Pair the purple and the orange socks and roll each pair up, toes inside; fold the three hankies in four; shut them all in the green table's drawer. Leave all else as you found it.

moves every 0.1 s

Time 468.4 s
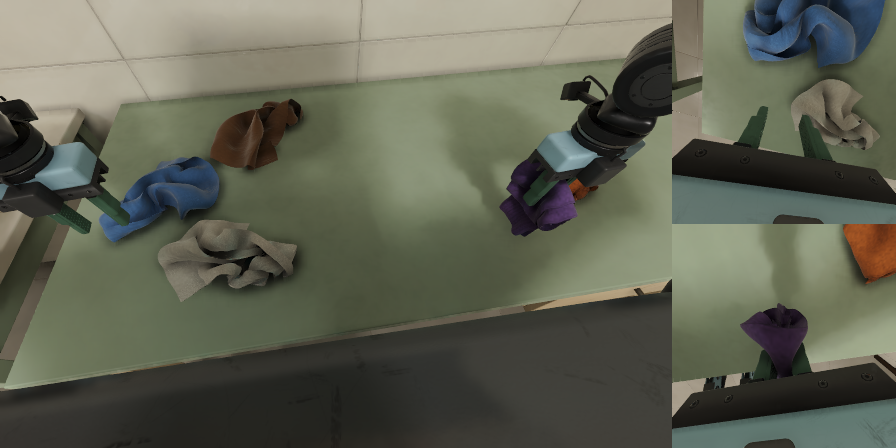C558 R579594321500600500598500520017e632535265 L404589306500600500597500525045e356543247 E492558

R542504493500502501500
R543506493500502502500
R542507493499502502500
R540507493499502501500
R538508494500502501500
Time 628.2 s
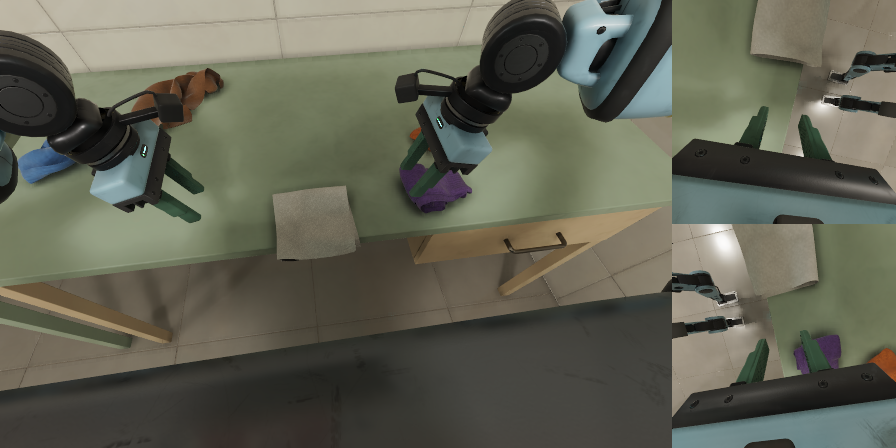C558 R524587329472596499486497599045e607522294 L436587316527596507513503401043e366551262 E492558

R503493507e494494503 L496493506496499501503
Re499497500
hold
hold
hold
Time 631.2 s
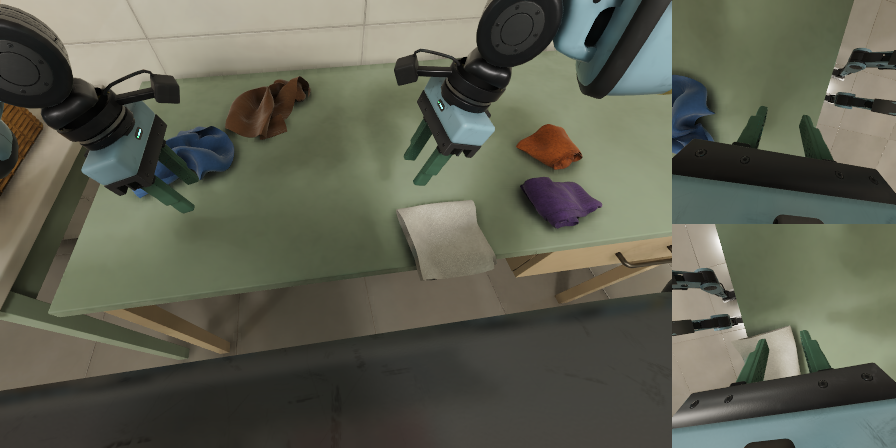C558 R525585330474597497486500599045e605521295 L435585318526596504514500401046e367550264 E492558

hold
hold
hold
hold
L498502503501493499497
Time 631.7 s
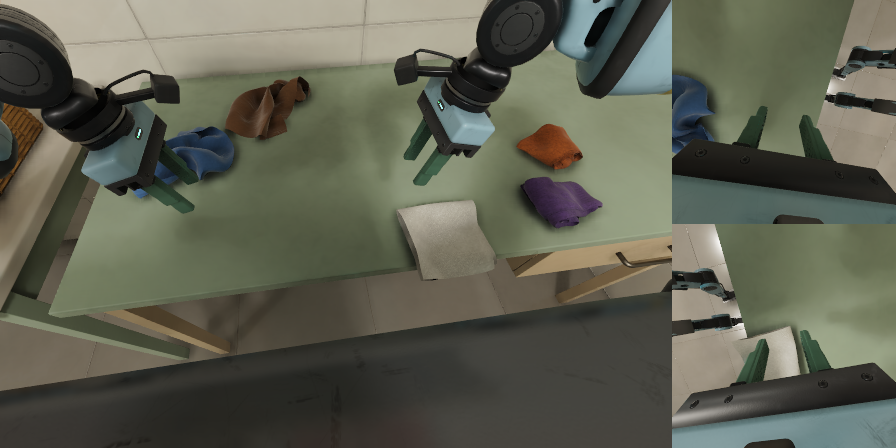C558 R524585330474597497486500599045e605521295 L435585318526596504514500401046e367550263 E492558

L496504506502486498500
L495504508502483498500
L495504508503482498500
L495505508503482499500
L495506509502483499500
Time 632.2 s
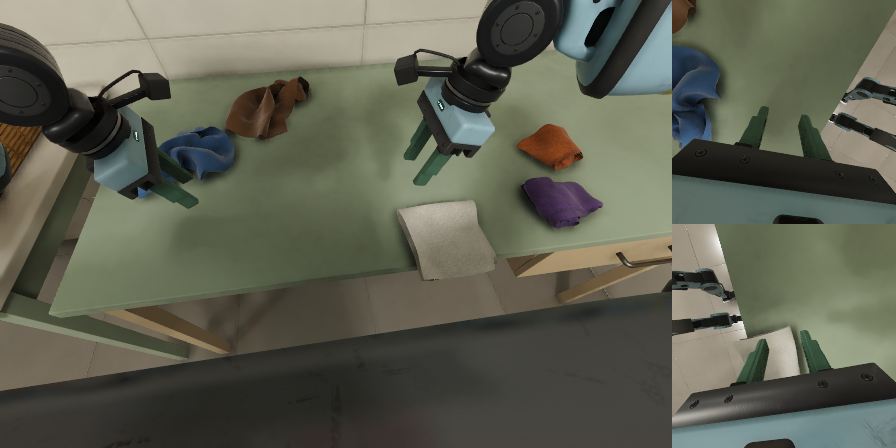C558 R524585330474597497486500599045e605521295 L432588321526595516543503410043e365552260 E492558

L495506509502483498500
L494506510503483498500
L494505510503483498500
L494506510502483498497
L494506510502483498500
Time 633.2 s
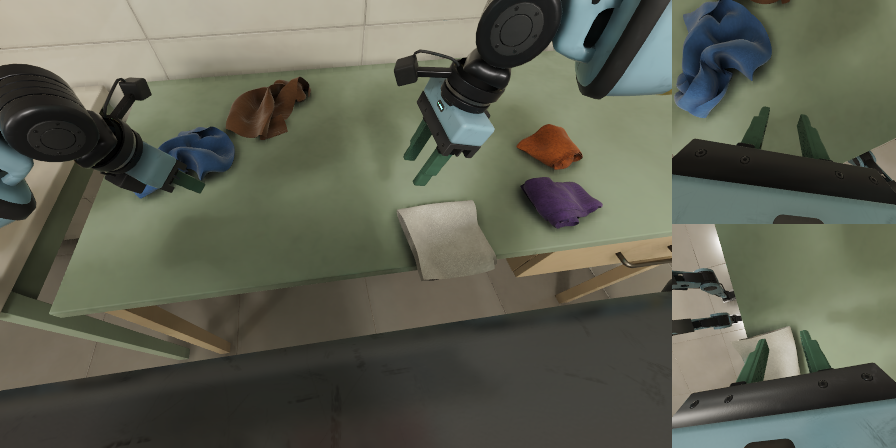C558 R524586330474597497486500599045e605521295 L426595332514591538589505454040e364555258 E492558

L493507512502483498500
L493507512502483499497
L492508512503484499500
L492509513503484499500
L492509513502483498500
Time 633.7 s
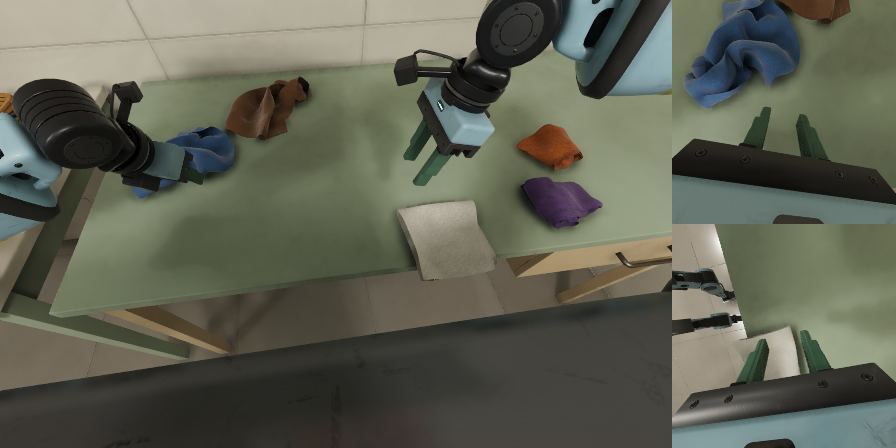C558 R524586330474597497486500599045e605521295 L422599339504589545599504484037e366559260 E492558

L492509513502484498500
L492509514503484498500
L492510514503484499500
L492510514502484499500e508504509
L492509514502484499500
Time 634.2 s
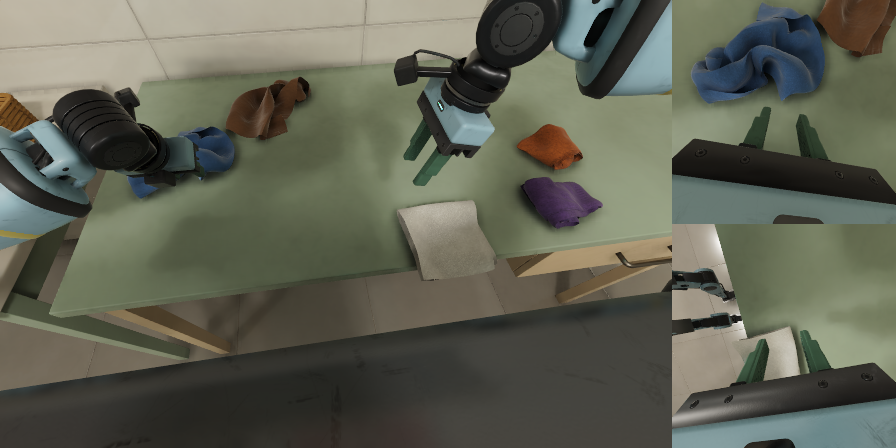C558 R524585330474597497486500599045e605521295 L418604346493587548599501512037e370562263 E492558

L495505509502490499500
hold
hold
hold
L499506503
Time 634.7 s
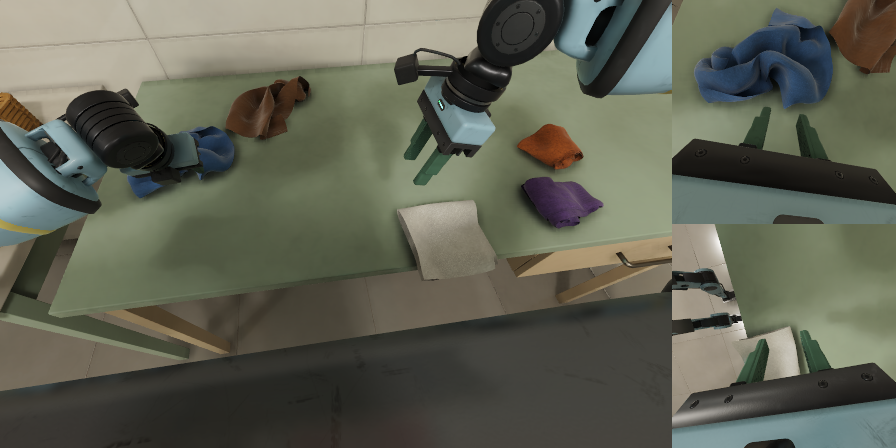C558 R524585330474597497486500599045e605521295 L416605349488586549597500524037e371563264 E492558

L499512507
L499515508
L499514508
L498513507
L498513508
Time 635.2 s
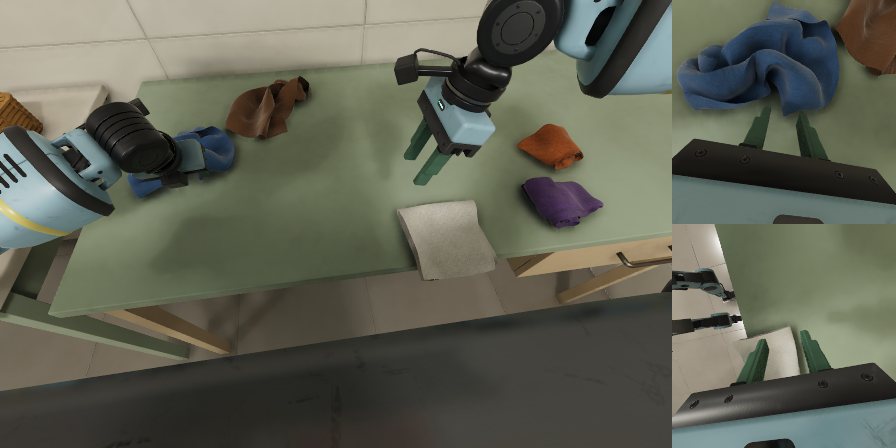C558 R524585330474597497486500599045e605521295 L415612352488586549597500523037e374566265 E492558

L499514508499500500500
L499513507
L499508504
hold
hold
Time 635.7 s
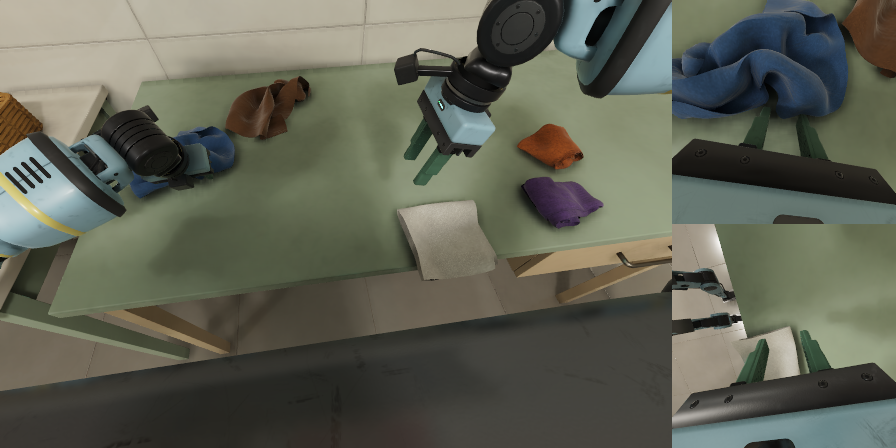C558 R524585330474597497486500599045e605521295 L415617355488587548597500523037e376568267 E492558

hold
L500500500501500500463
hold
hold
hold
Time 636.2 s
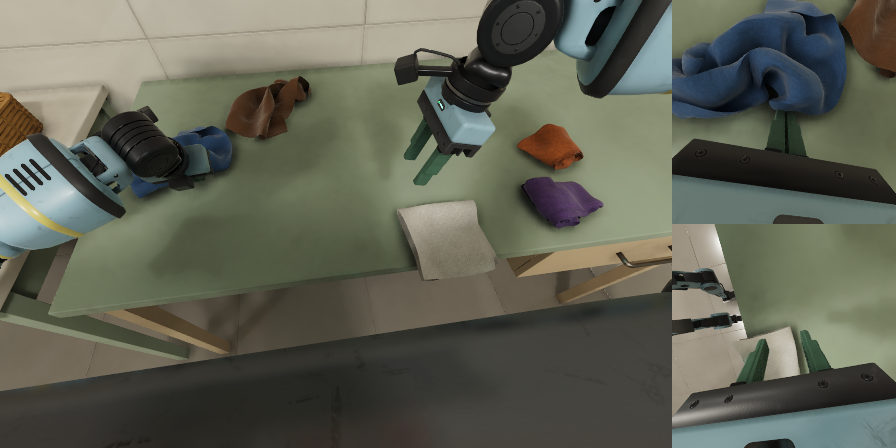C558 R524585330474597497486500599045e605521295 L415617355488587549597500523000e376568266 E492558

L500500501
hold
hold
hold
L501492499500500500520
L502484499500500500540
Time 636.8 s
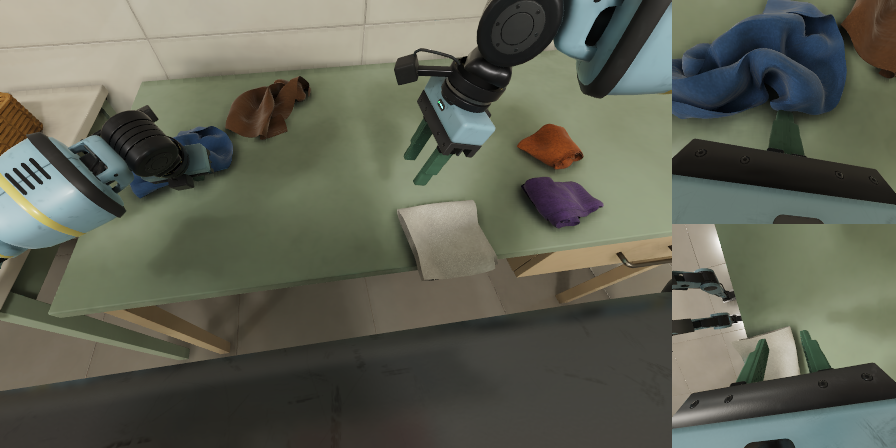C558 R524585330474597497486500599045e605521295 L415616355488587549597500523005e376568267 E492558

L501483499
L501487501499500500523e499491503
L500493507494500499500
L499496514489500498500
L500498518487500497500
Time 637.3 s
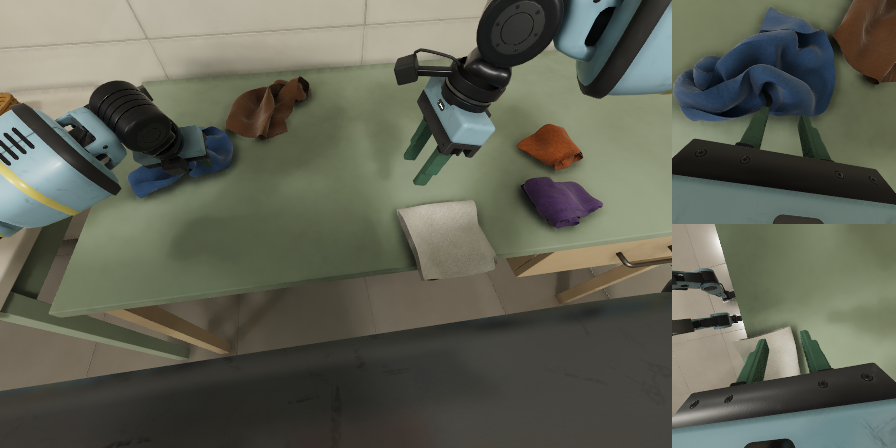C558 R524585330474597497486500599045e605521295 L415610358490590541597500523042e378563271 E492558

L499499518487500497500
L499501511492500498500
L499503505497500499503
L499507502500500500500
L500510502
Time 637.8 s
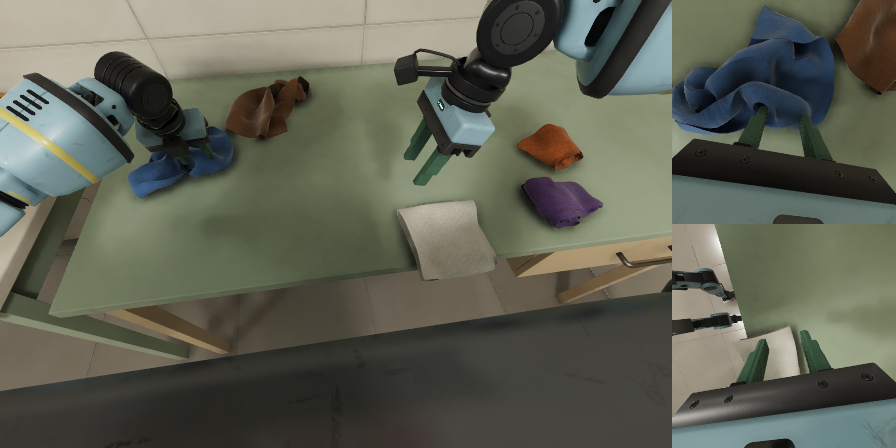C558 R524585330474597497486500599045e605521295 L415611363493595530597500523045e385562278 E492558

L500514501
L500514500
L500510500500500500497
hold
hold
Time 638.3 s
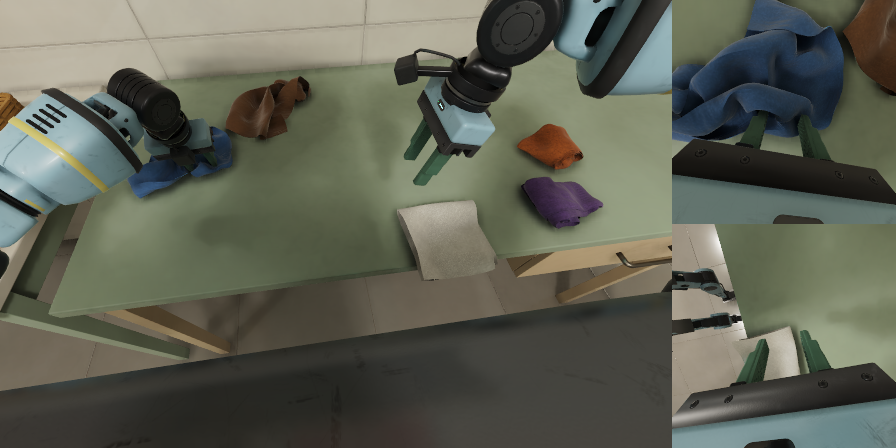C558 R524585330474597497486500599045e605521295 L415617364493595530597500523042e386564277 E492558

hold
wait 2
L500500500500500500503
L500501500500500500503
L500503501
L500503501500500500497
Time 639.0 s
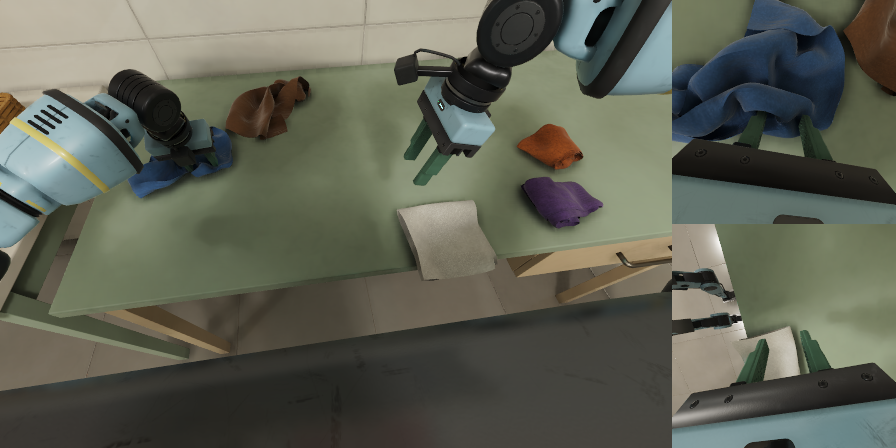C558 R524585330474597497486500599045e605521295 L415617364493595530597500523045e387564277 E492558

L500503501
L499503501500500500490
hold
L500502500500500500510
L500503501500500500504
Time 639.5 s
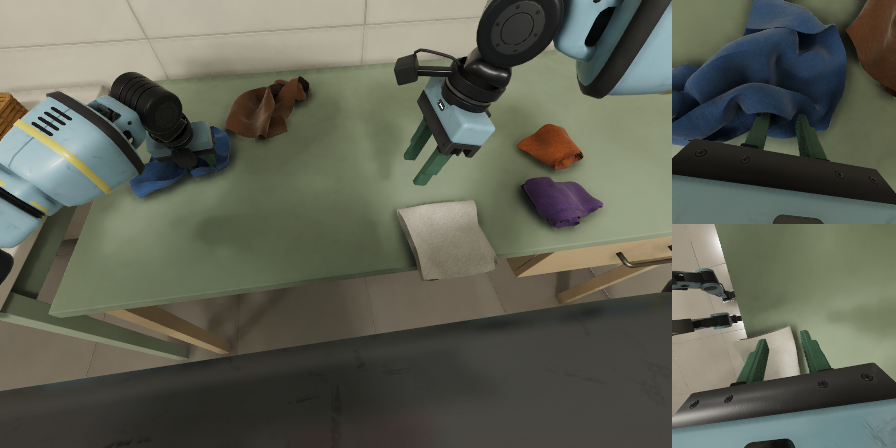C558 R524585330474597497486500599045e605521295 L415618364493595530597500523042e387565278 E492558

L500503501
L500503501500500500490
hold
L499503500500500500497
hold
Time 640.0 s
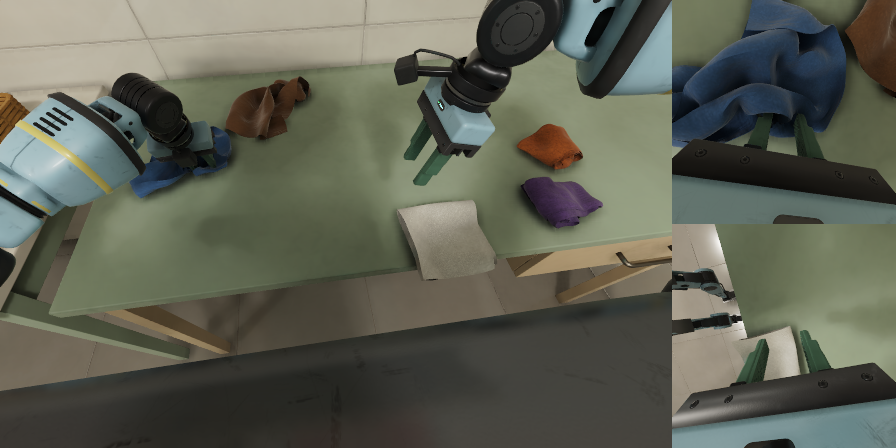C558 R524585330474597497486500599045e605521295 L415619365493595530597500523031e387565278 E492558

hold
hold
L499503500500500500495
hold
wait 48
L500504500499500501493
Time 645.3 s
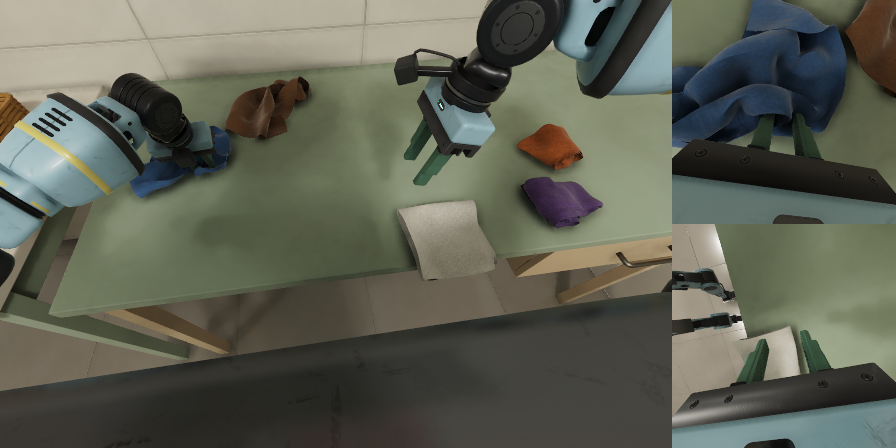C558 R524585330474597497486500599045e605521295 L414619365493595531597499523026e387565278 E492558

hold
L499503500
L499503499500500500500
L499503499500500500494
hold
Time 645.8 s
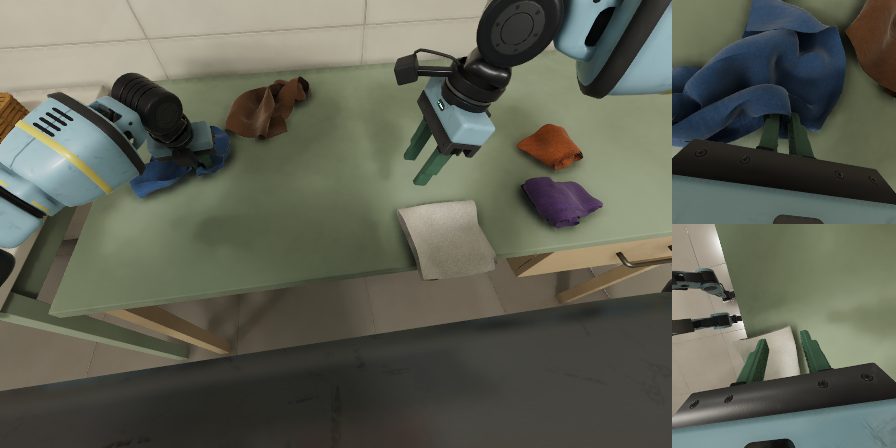C558 R524585330474597497486500599045e605521295 L414619365493595531597500523013e387565278 E492558

L500504500
hold
L500503500500500500493
L500503500500500500493
hold
L500504499499500500495
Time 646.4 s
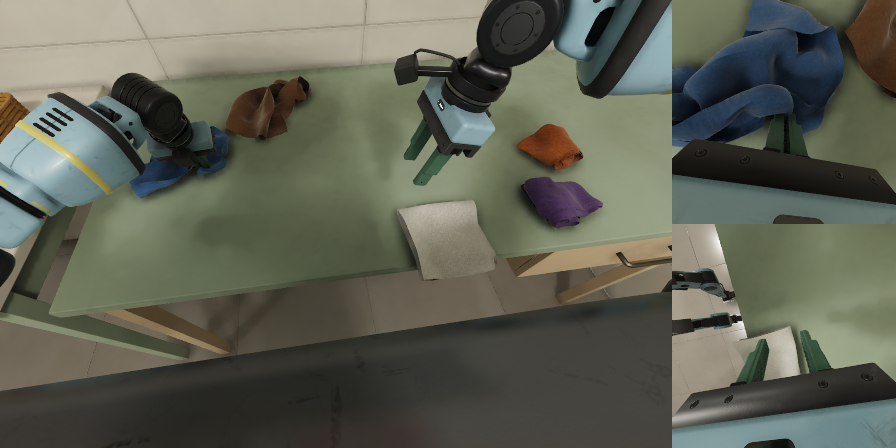C558 R524585330474597497486500599045e605521295 L414618365493595531597500523004e387565278 E492558

hold
hold
L500503500
hold
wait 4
R499499500500500502500 L500490499
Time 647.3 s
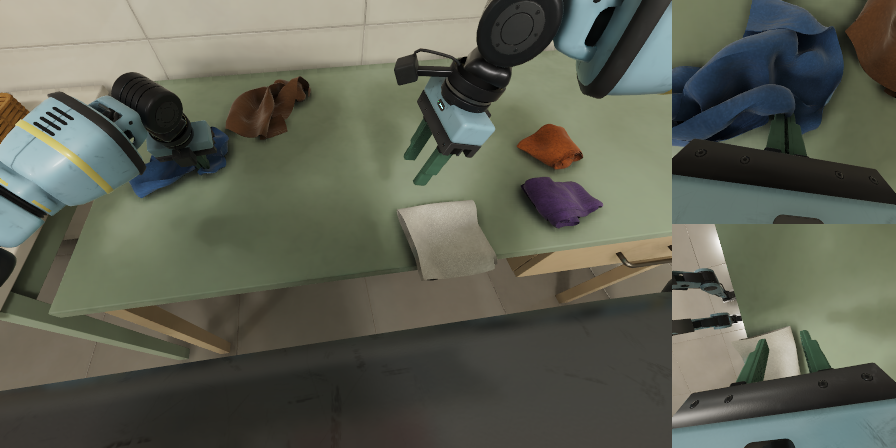C558 R524585330474597497486500599045e605521295 L414618365493595530597500523002e387565278 E492558

R499498500499500504503 L500477499
R499497500499500505500 L501469499
R499498500499500504500 L501469498
R499498500499500504500 L502470497
R499497500500500505500 L502471497
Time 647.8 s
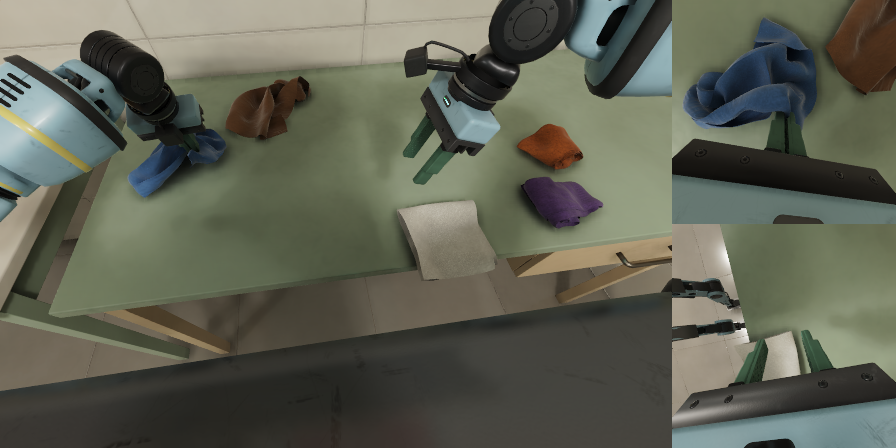C558 R524584330466594495486500599048e608523294 L415603363493595530597500523002e385559278 E492558

R499497500500500505500 L502471496
R499498499499500505503 L502471495e496485501
R499498499499500505500 L503472495
R499497500499500505500 L503472496
R498497500499500505500 L504473494500503498500
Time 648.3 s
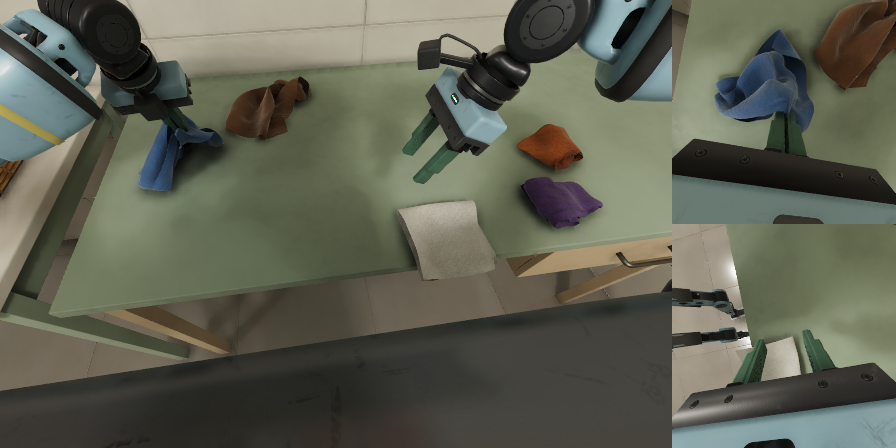C558 R523582330457590494487500599051e611525292 L417587361493595530597500523002e384553279 E492558

R498496500499500506500 L506473493499505497500
R498496500499499507500 L508474491499506496500
R499497501499499507500 L512474490499507496500
R499497502499500507500 L513475488499507495500
R498496502499500506500 L514475487499507495500
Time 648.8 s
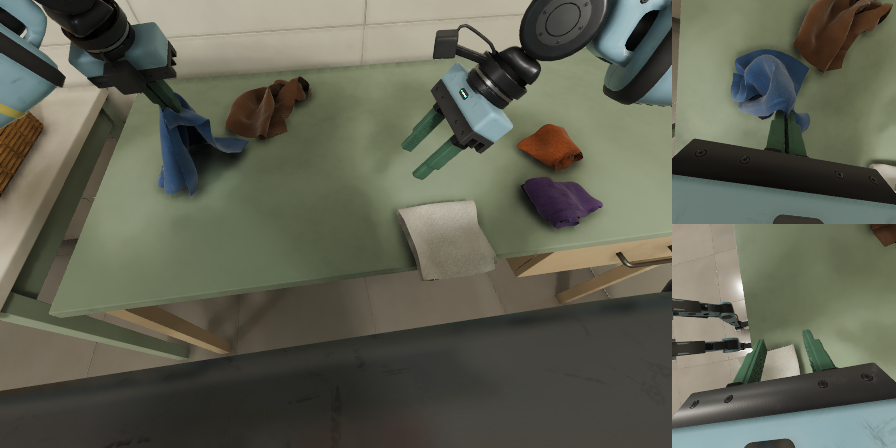C558 R522580331447584493486500599051e613528290 L422573356505596529599492511002e382548278 E492558

R498496501499500506500 L515475486499506496500
R498495502499500507500 L516475485499506496500e498489500
R499496502499500507500 L518475485499506496500
R499497502499500507500 L518475485499507495500
R498496502499500507500 L518476485499507495500
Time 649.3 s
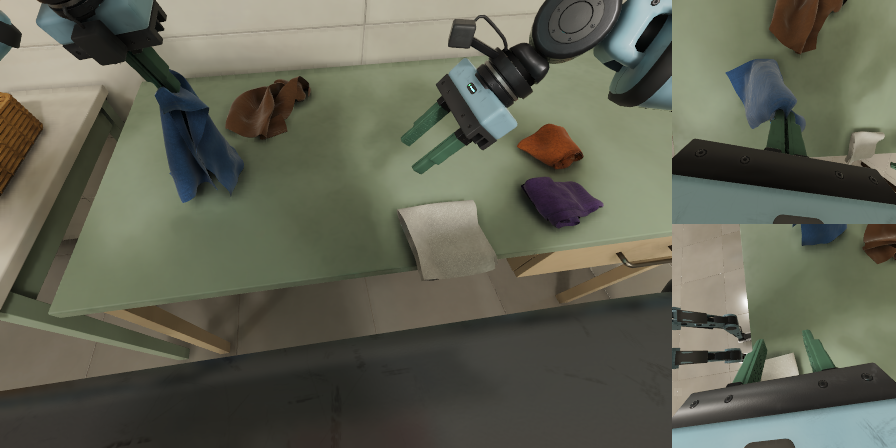C558 R522578332438578492486500599051e616531288 L430561348514595527599485500002e381543279 E492558

R498497502499500506500e501502499 L517477485499506496500
R498498501499500506500 L518478486499507496500
R498498501499500507500 L518478487499507495500e501487501
R498498501499500507500 L517479487499507495500e499482500
R498498501499499507500 L516477487499506496500
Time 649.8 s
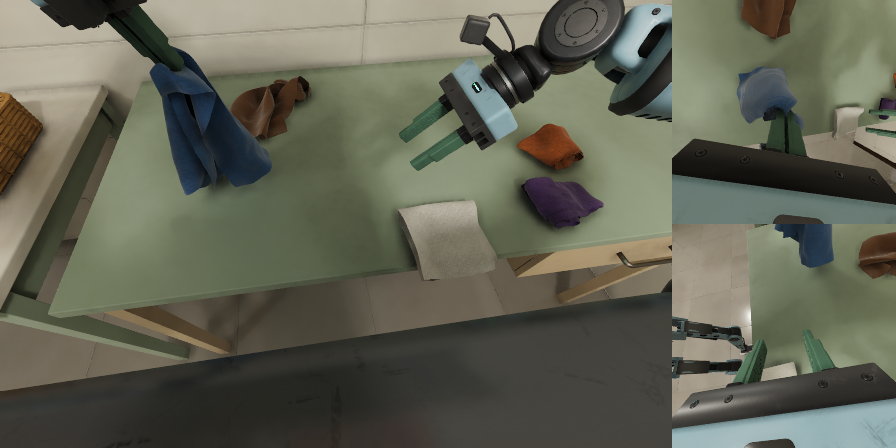C558 R521577332429570490486500599051e617534287 L440549341525594523597477489002e382537279 E492558

R497498501499499507500 L516478488499506496500
R496498501499500507500 L517479489499507495500
R496498501499500506500 L518479489499507495500e506488503
R496499500499500506500 L518479489499506496500e502483499
R495498499499500507500 L518480489499506496500e503485500
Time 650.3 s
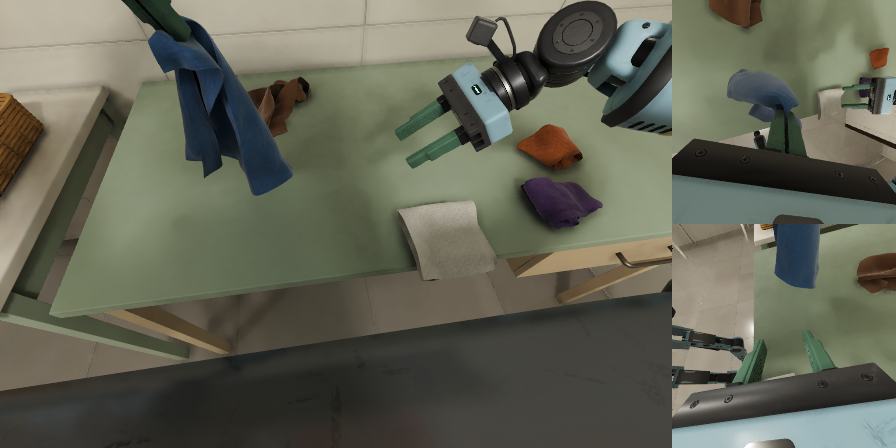C558 R519576333421560489486499599051e618537286 L449537335535592518593470478002e385530280 E492558

R495499499498500507500e500506500 L518481489499507495500
R494497500499500507500 L519480490499507495500
R493498500499500507500 L519480490499507495500
R493500499499500506500 L519483490499507496500
R493498500499500506500 L519481490500506496500
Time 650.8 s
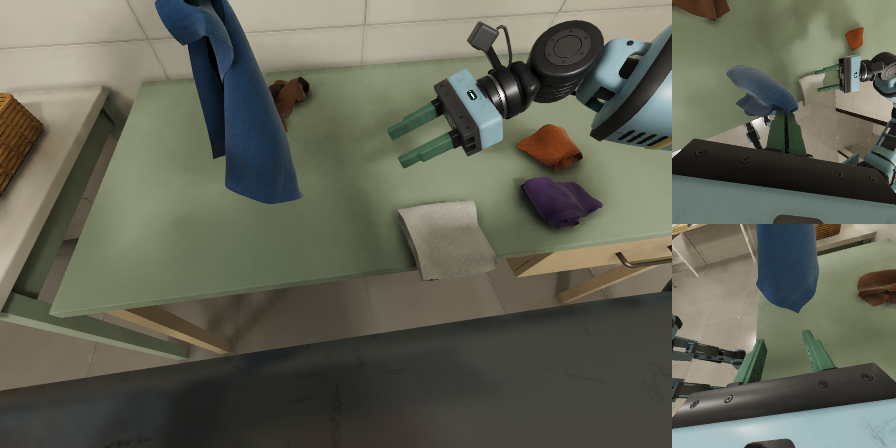C558 R515575333414549488486500599051e618541286 L460526329545589511586461466002e389525283 E492558

R494498499499500507500 L519481490499506495500
R494499499499500507500 L518483490499506495500
R496499500 L511490494
L504497498500502499500
hold
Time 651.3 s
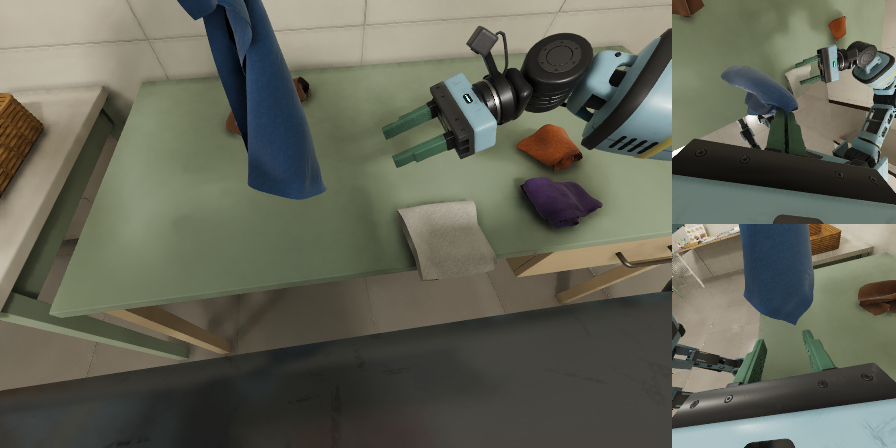C558 R513575333410543487486500599051e617544287 L466520326550586507581456461002e394523285 E492558

hold
hold
hold
hold
hold
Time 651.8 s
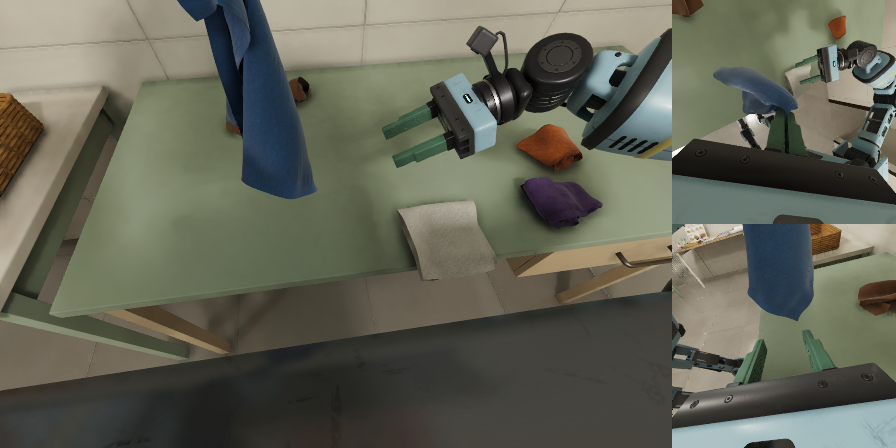C558 R513575333410543487486500599051e617544287 L466521326550586507581456461002e394523285 E492558

hold
hold
hold
hold
hold
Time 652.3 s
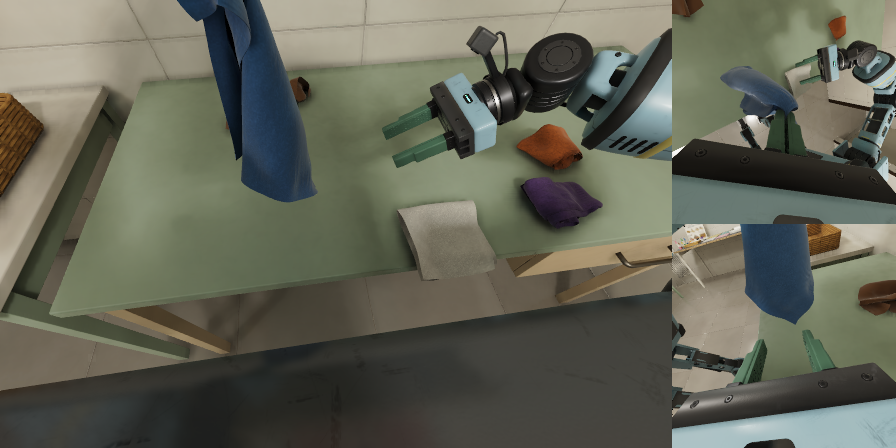C558 R513575333410543487486500599051e617544287 L466521326550586507581456461002e394523285 E492558

hold
hold
hold
hold
hold
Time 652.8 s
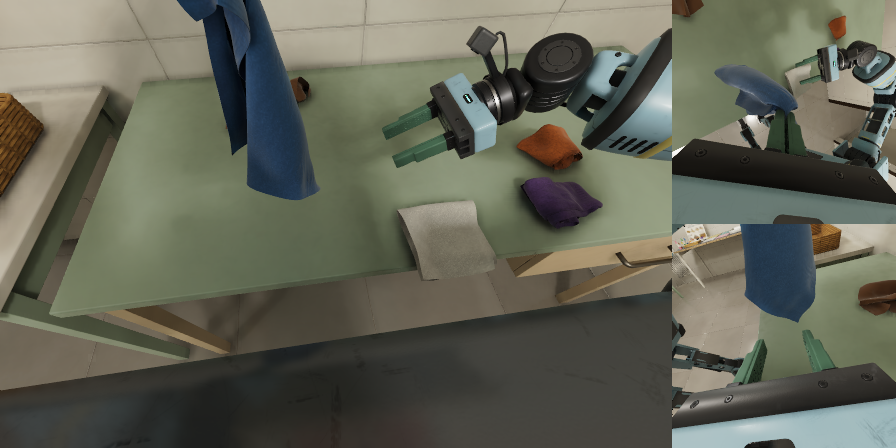C558 R513575333410543487486500599051e617544287 L466521326550586507581456461002e394523285 E492558

hold
hold
hold
hold
hold
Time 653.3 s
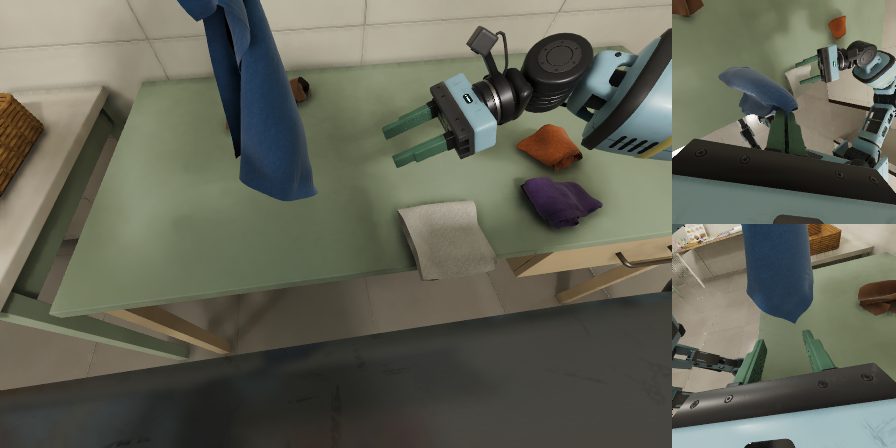C558 R513575333410543487486500599051e617544287 L466521326550586507581456461002e394523285 E492558

hold
hold
hold
hold
hold
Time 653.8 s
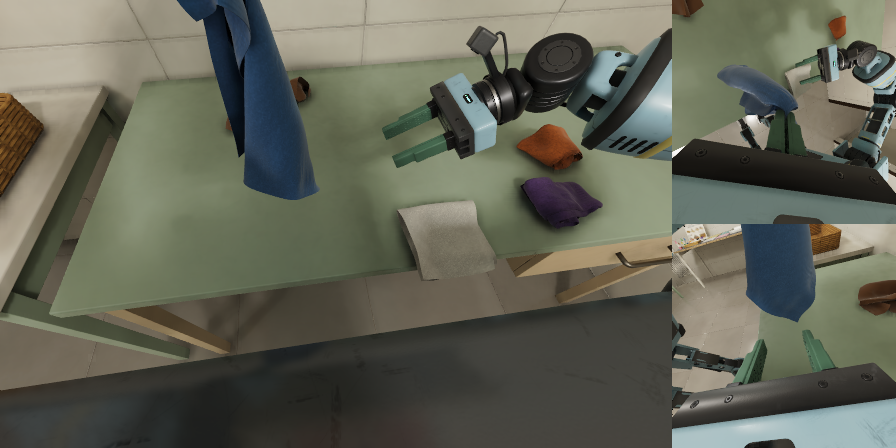C558 R513575333410543487486500599051e617544287 L466521326550586507581456461002e394523285 E492558

hold
hold
hold
hold
hold
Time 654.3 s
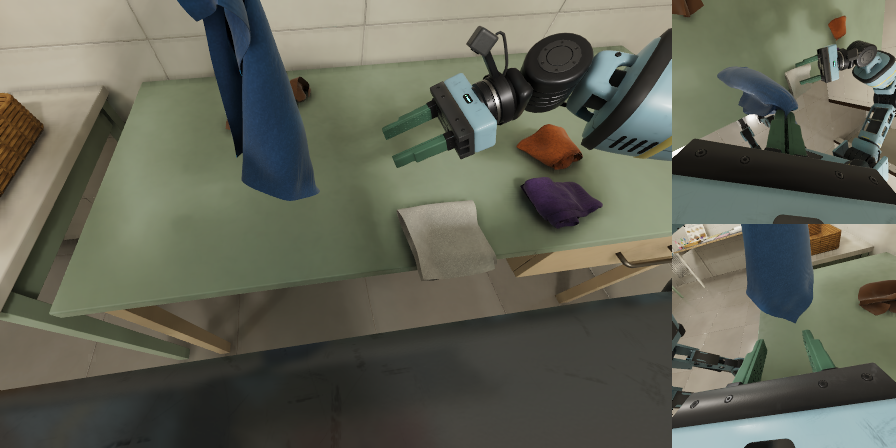C558 R513575333410543487486500599051e617544287 L466521326550586507581456461002e394523285 E492558

hold
hold
hold
hold
hold
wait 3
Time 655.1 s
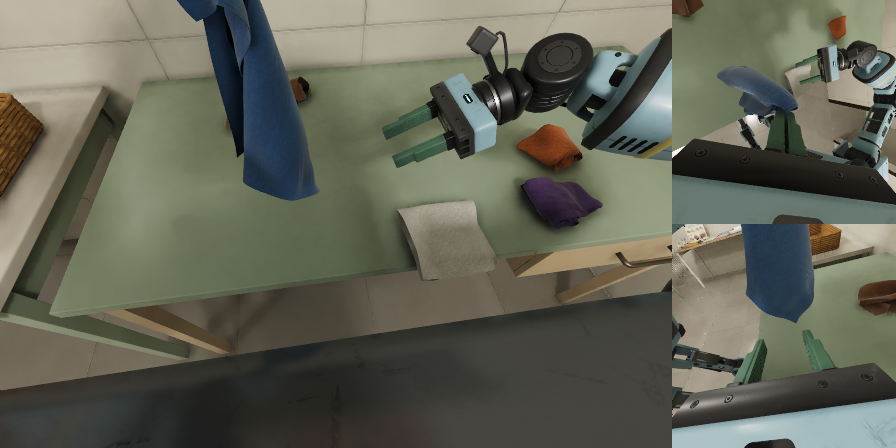C558 R513575333410543487486500599051e617544287 L466521326550586507581456461002e394523285 E492558

L500500501498494500500
L500500501495489500500
L500500501494487500500
L500501501493487500500
L500501501493487500500
